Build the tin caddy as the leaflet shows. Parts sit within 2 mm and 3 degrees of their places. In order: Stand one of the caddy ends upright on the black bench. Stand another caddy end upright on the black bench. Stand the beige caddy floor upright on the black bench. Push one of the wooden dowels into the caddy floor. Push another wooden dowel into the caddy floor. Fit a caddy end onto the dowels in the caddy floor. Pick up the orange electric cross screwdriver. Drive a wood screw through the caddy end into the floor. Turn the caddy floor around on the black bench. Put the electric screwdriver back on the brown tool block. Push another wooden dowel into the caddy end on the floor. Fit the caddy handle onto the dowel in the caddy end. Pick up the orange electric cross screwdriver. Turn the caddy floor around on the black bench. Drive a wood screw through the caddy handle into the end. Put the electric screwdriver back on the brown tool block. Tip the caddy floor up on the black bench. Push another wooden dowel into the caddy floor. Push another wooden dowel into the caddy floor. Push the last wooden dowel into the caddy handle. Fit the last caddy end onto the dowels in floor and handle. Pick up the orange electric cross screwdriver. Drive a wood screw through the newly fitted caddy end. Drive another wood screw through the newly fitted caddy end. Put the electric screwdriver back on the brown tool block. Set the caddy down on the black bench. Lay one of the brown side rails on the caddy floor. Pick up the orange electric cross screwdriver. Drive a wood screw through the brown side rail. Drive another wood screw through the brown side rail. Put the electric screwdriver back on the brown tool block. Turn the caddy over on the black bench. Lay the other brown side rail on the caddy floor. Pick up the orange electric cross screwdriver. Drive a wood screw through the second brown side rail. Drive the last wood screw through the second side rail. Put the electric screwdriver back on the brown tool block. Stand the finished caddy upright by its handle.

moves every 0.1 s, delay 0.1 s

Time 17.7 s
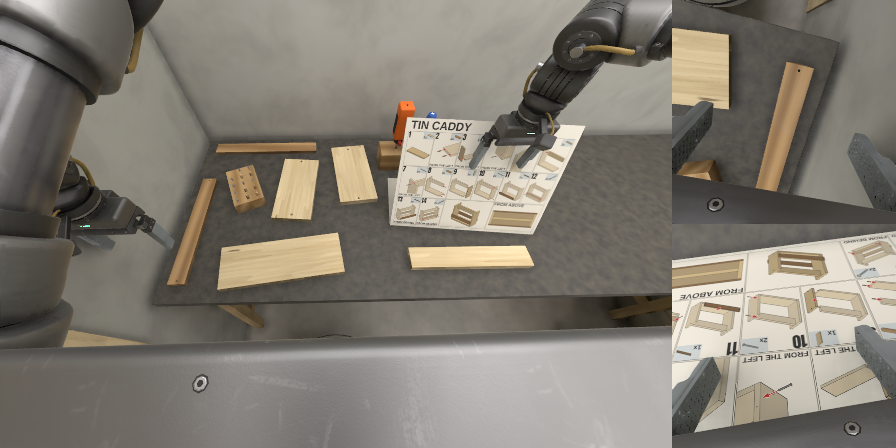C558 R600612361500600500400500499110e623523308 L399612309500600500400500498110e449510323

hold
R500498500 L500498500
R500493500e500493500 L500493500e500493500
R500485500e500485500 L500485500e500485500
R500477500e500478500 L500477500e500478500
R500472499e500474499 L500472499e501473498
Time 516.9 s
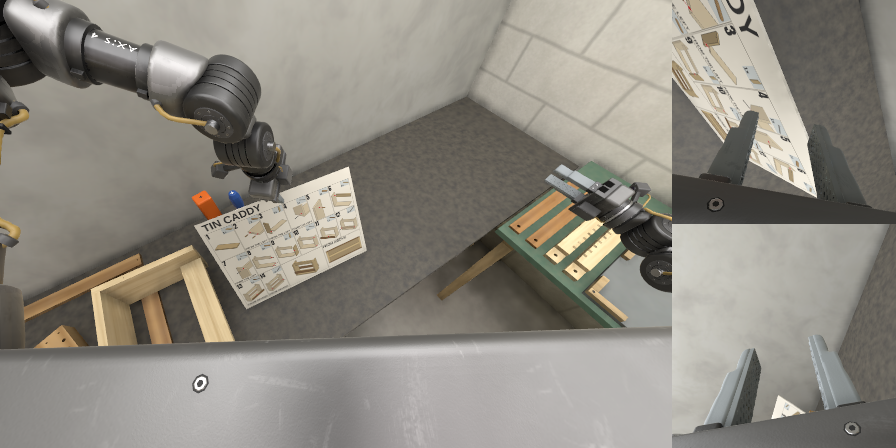C558 R631610354442500581534591524041e654565255 L466617348505594533515466593042e409522326

R499499500
hold
hold
hold
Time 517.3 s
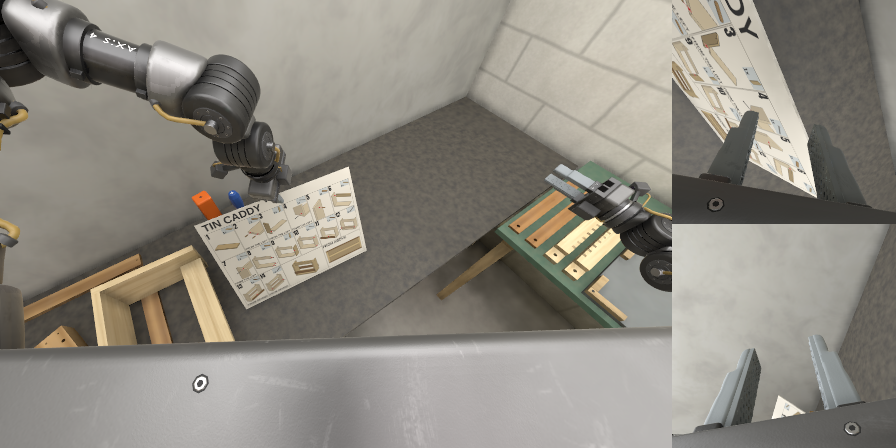C558 R631610354442500581535591524041e655565255 L466617348506594533515466593042e409522326

L490494497499499500540
L476488494499497500540
L458486490498495499540
L445488485497493499540
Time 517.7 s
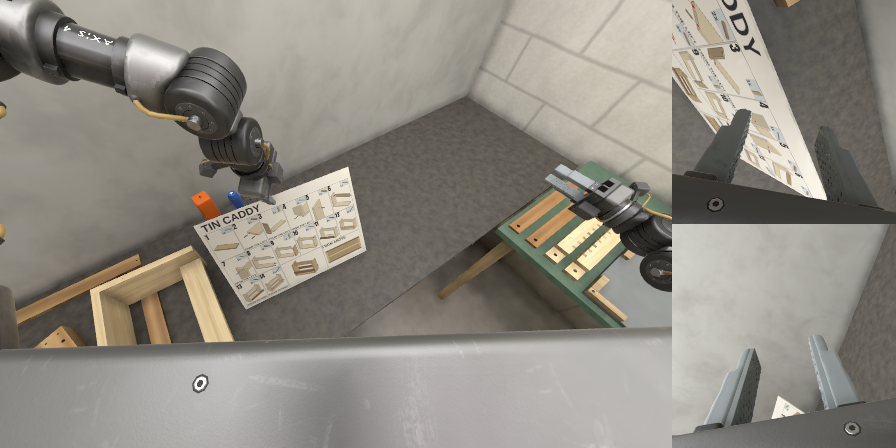C558 R631610354442500581534591524041e654565255 L457614346505595532511467594068e400519322

L437492483496492499540e442495469
L435496483495491499528e442498464
L435499483495491499500e442504460
L435501483496492500500e444509457
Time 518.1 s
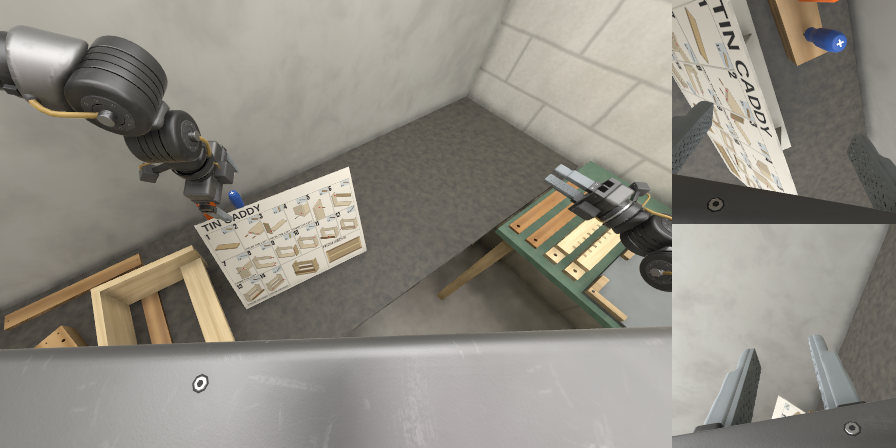C558 R631610354442500581534591524041e654565255 L432612340503596527500473596110e376519309

L435505483496492500500e449513455
L436511483496492499500e454517454
L437517483496491499500
L438521484496492500500
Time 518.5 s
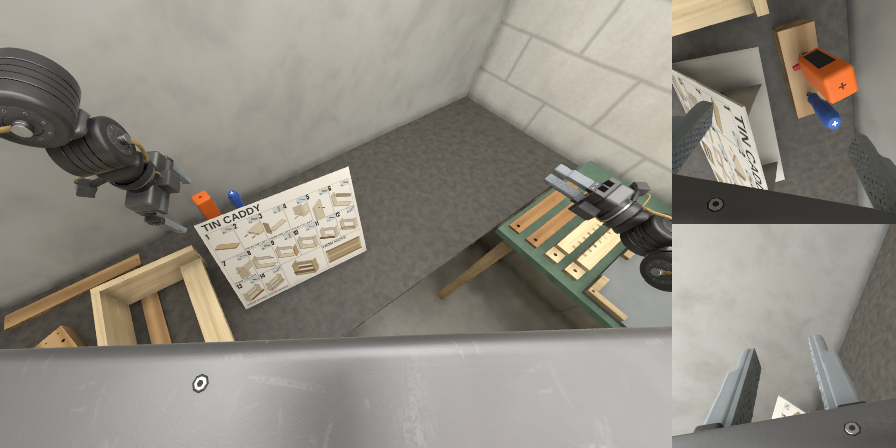C558 R631610354442500581535591524041e654565255 L406616334501598522488478597110e356526290

L440524484496492500500
L440525485496492500500
L440525484496492499500
L439525484496492500500
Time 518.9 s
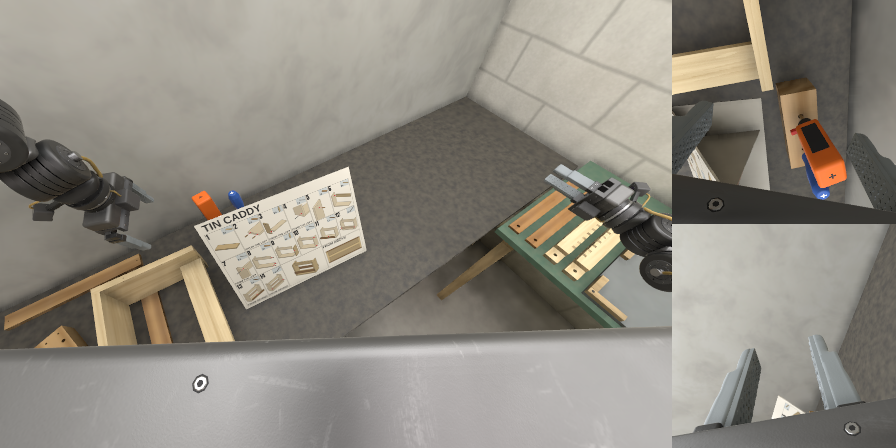C558 R631610354442500581535591524041e654565255 L382625328500599516478484596110e345537273

L440525484496492500500
L441526484496492500500e489522470
L441526485497492500500
L441527485497492500500
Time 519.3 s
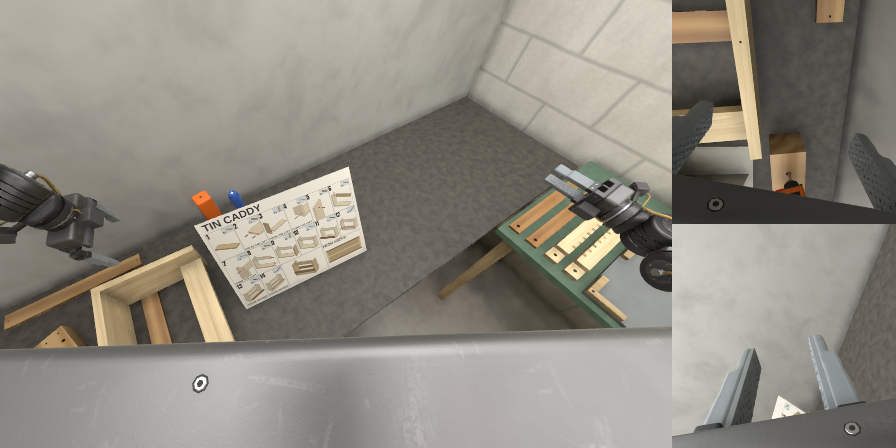C558 R631610354442500581535591524041e655564255 L358636322499599511467490594110e340545261

L441526485497492500500
L441527485496492500500
L443529485496493500500
L445533486497493500500
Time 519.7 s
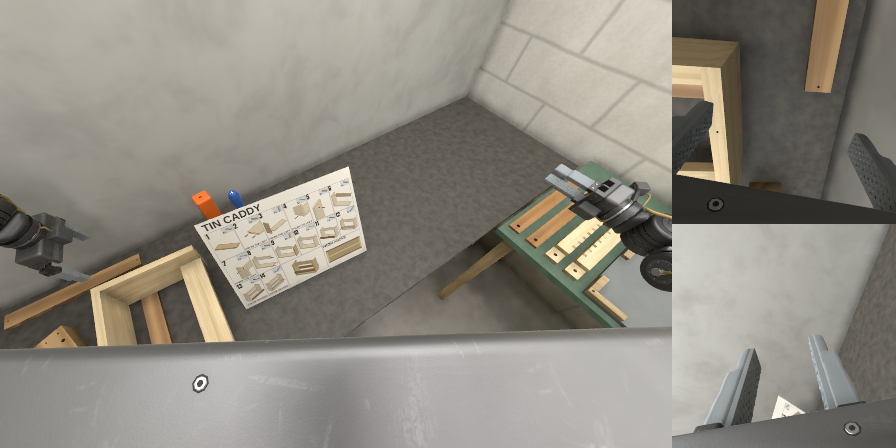C558 R631610354442500581535591524041e655564255 L334647316500600505457495590110e340549259

L452540488498494500500
L458547490498494500500e507524526
L463553491498495500500
L466554492498495500500
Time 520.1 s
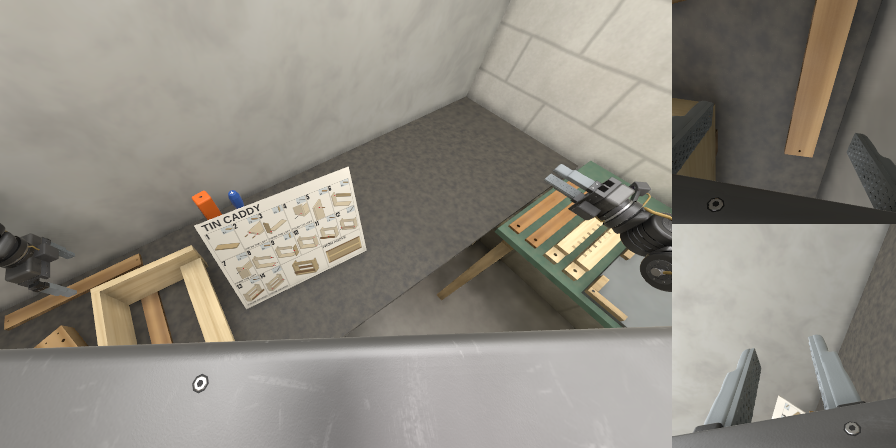C558 R631610354442500581535591524041e654565255 L316665311500600502450499587110e343557268

L473545495498496500500
L481533496
L491518498
hold
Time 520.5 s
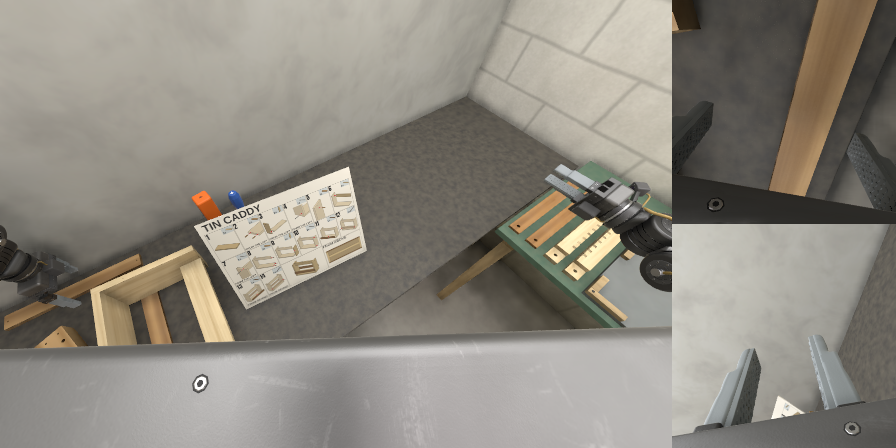C558 R631610354442501581535591524041e655565254 L307679309500600499447501585110e349571277

L501501501
hold
hold
hold
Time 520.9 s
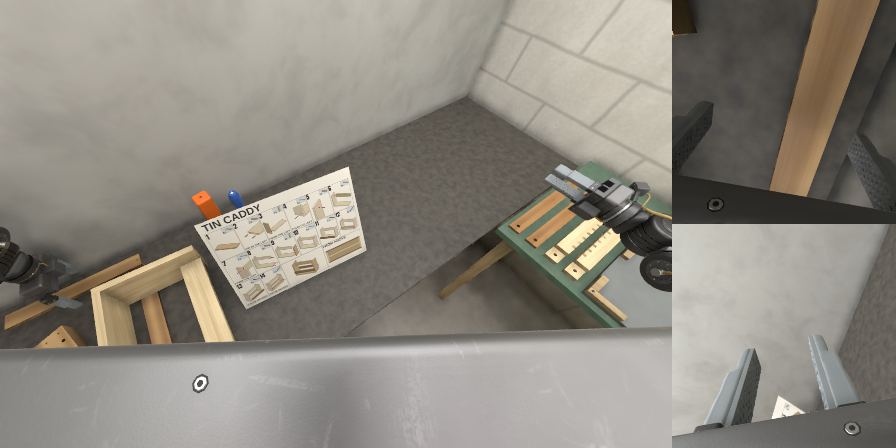C558 R631610354442501581535591524041e654565255 L307679309500600500447500585110e349572277

hold
L500507501500499500500
L500515501
L500521502
